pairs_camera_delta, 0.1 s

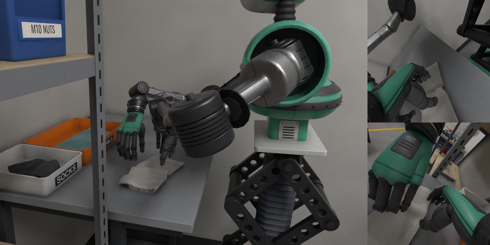R -155 103 1002, 8 96 26, -24 27 -93, 55, tips 15 12 124, 21 82 125, 4 82 125, -12 83 121, -28 85 109. L -58 114 977, -19 93 31, -24 26 -94, 55, tips 15 -12 124, 21 -82 125, 4 -82 125, -12 -83 122, -27 -84 109. Base. Camera 470, 5 -96 -29

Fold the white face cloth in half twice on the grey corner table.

R: position x=-1 y=+23 z=+13 rotation rx=-0.3 ry=+4.8 rz=+1.4 grip=-2 thumb thumb_x=+0 thumb_y=+1 thumb_z=+0 index index_x=+0 index_y=-1 index_z=+0 middle middle_x=+0 middle_y=-1 middle_z=+0 ring ring_x=+0 ring_y=-1 ring_z=+0 little little_x=+0 little_y=+0 little_z=+0 | L: position x=-4 y=+27 z=+5 rotation rx=-0.3 ry=+4.8 rz=+1.4 grip=-2 thumb thumb_x=+0 thumb_y=-1 thumb_z=+0 index index_x=+0 index_y=+1 index_z=+0 middle middle_x=+0 middle_y=+1 middle_z=+0 ring ring_x=+0 ring_y=+0 ring_z=+0 little little_x=+0 little_y=+0 little_z=+0 | base forward=+0 left=+0 turn_left=+0.0
